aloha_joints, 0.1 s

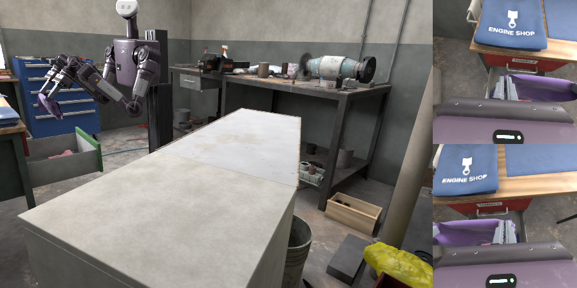R joints 20 -2 -15 118 -42 -101 55, 550 -84 897, 66 0 -75, 0 -100 0, 3. L joints 21 4 -21 119 -25 -99 46, 551 84 896, 66 0 -75, 1 -100 0, 4. Torso joints 592. Base. Camera 863 1608 1160, -65 -68 -34, -73 68 4
[0.365, 0.070, -0.372, 2.075, -0.435, -1.732, 0.808, 0.04, 0.355, -0.036, -0.267, 2.059, -0.725, -1.760, 0.956, 0.02, 0.592, 0.000, 0.000, 0.000]

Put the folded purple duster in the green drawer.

[0.367, 0.067, -0.370, 2.077, -0.435, -1.734, 0.805, 0.02, 0.355, -0.038, -0.265, 2.061, -0.725, -1.763, 0.956, 0.00, 0.591, 0.000, 0.000, 0.000]
